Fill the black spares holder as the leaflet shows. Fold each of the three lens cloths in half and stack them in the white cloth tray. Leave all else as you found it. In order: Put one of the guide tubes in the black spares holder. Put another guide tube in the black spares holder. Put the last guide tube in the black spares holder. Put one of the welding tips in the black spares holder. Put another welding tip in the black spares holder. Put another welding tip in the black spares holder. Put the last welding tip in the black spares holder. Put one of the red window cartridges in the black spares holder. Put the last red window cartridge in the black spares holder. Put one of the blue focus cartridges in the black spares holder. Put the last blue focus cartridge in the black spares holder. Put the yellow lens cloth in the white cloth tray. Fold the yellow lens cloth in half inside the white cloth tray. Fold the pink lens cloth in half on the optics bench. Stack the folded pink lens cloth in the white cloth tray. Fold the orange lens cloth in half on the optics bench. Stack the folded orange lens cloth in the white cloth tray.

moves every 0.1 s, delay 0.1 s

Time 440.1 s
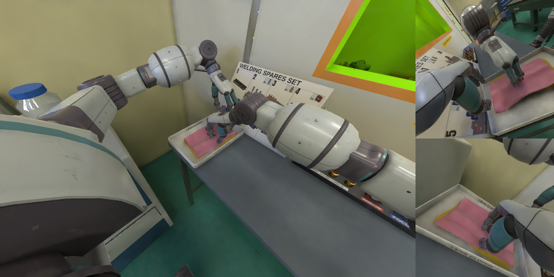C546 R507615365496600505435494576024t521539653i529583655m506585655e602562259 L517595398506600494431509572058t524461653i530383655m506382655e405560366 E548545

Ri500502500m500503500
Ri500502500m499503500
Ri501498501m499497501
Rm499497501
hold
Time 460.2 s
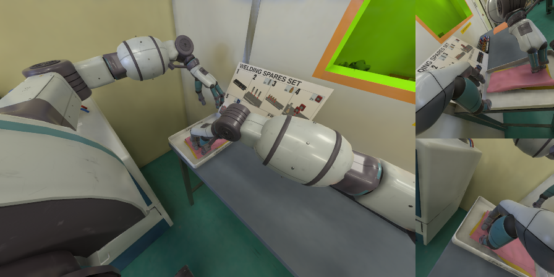C546 R490615347497600504435495576017t522546654i530584655m506584655e602564258 L499591405508600496412509546058t524461653i530383655m506382655e383546358 E548545

R500502500
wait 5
Ri501498501m499497501
hold
hold
Ri500498500m500497500
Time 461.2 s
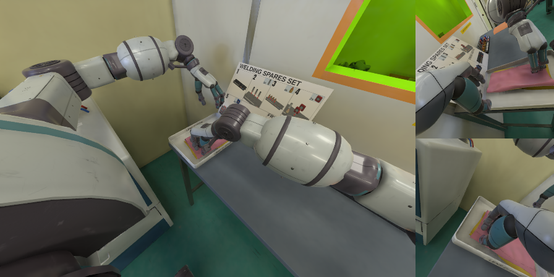C546 R490616347497600504435495576015t522546654i530583656m505582656e602564258 L499591405508600496412509546058t524461653i530383655m506382655e384546358 E548545

Ri500498500
Ri500498500
Ri500498500m500497500
Ri500498500
Ri500498500
Ri500498500m501497500
Ri500498500
Ri500498500m500497500
Ri500498500m500497500
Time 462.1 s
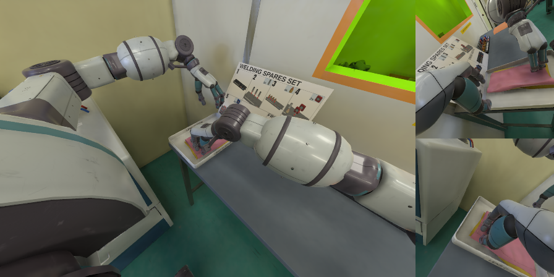C546 R490615347497600504435495576011t522546654i531578656m506576656e602564258 L499591405508600496412509546058t524461653i530383655m506382655e384546358 E548545

Ri500498500m500496500
Ri500497500m500496499
Rm500496499
Ri499496500m500496499
Ri499496499
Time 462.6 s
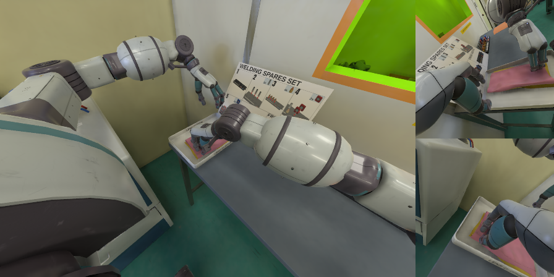C546 R490615347497600504435494576008t522546654i531576656m505572655e602564258 L499591405508600496412509546058t524461653i530383655m506382655e384546358 E548545

Ri499495499
Ri500496499
Ri500496499
Ri500497499
Ri500498499
Ri500498499
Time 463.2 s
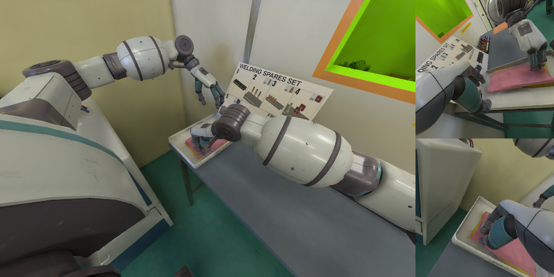C546 R490616347497600504435495576005t522546654i530572655m505570655e602564258 L499591405508600496412509546058t524461653i530383655m506382655e384546358 E548545

hold
R500501500
R500499500
R500496500
R500493500
R500490500
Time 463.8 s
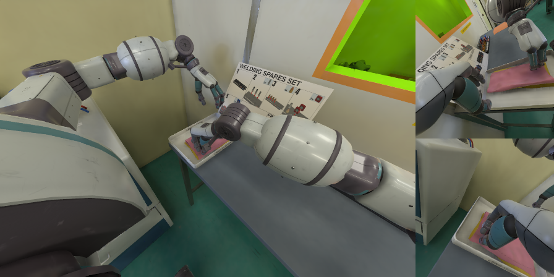C546 R490614347497600504435495576003t522546654i530570655m506570655e602563258 L499591405508600496412509546058t524461653i530383655m506382655e383546357 E548545

R500488500e501490502
R500488500e501490502
R500492500e501493501
hold
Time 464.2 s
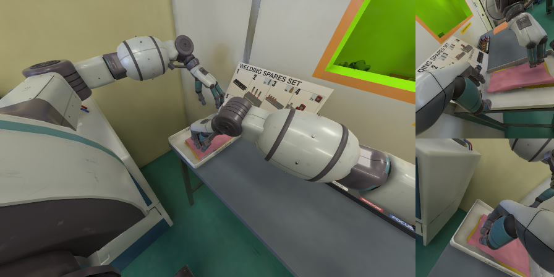C546 R490610347497600504435495576003t522546654i530570655m506570655e603561258 L499591405508600496412509546058t524461653i530383655m506382655e384546358 E548545

hold
hold
R500495500t499497500i500503500m500503500
R501490502t499494500i500506500m500507500
R505485508t499491500i500509500m500510500
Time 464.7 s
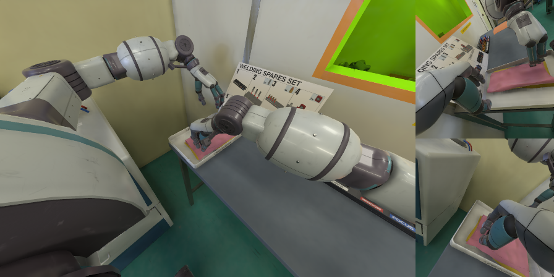C546 R490609347497600504435495576006t522545654i530571654m505571655e603560258 L499591405508600496412509546058t524461653i530383655m506382655e383546357 E548545

R511484515499500499500t500489500i500511500m500511500
R519485525
R524488532498500499500
R528490536498500499500e495489507
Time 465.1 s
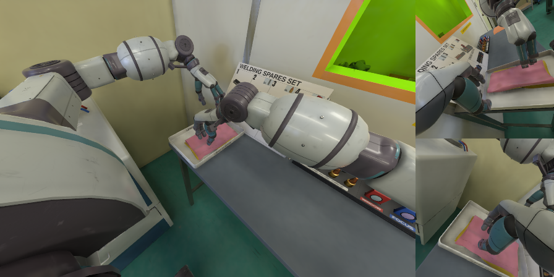C546 R496603354498600503435496576029t521533654i530583654m505583655e603556260 L499591405508600496412509546058t524461653i530383655m506382655e384546358 E548545

R528490536e494488508
R524491532499500499500
R519493526
R513495518500501499500
